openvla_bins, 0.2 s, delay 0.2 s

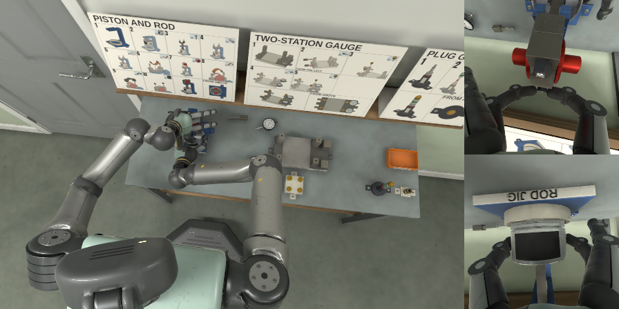R -169 -75 1319, 11 -70 71, -99 -12 4, 77, tips 0 -52 145, 23 78 145, 0 43 145, -23 77 145. L -158 -154 1177, 23 -45 86, -97 -17 17, 13, tips 0 17 129, 23 -101 130, 0 -14 130, -23 -96 135. Base. Camera 1307, 0 -27 -96

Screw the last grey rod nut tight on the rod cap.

128 128 128 128 128 128 125 128 128 128 128 128 128 128 128 128 128 128 128 128 128 128 128 128 128 28 128 128 128 128 128 128 128 128 128 128 128 128 128 128 128
